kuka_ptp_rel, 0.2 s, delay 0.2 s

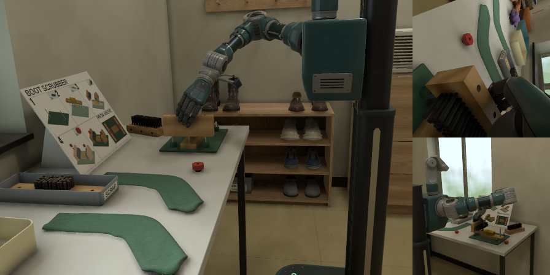R joints 107 49 -121 124 70 -27 -17, 480 -36 863, 48 0 -88, -4 100 -3, 60, tips 16 7 125, 21 82 125, 4 82 125, -12 81 122, -27 78 109. Torso joints 601. Base. Camera 122 1235 1176, 22 -94 -27, -97 -22 -5

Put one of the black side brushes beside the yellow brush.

PTP_REL {A1 -1.54, A2 -0.13, A3 0.16, A4 -0.49, A5 -1.84, A6 0.32, A7 0.69}
GRIP(45.1)
SET_thumb({thumb_x -1.1, thumb_y -17.2, thumb_z 4.0})
SET_index({index_x -0.2, index_y 10.4, index_z 2.2})
SET_middle({middle_x 0.2, middle_y 4.7, middle_z 0.7})
SET_ring({ring_x 0.5, ring_y 2.9, ring_z 0.7})
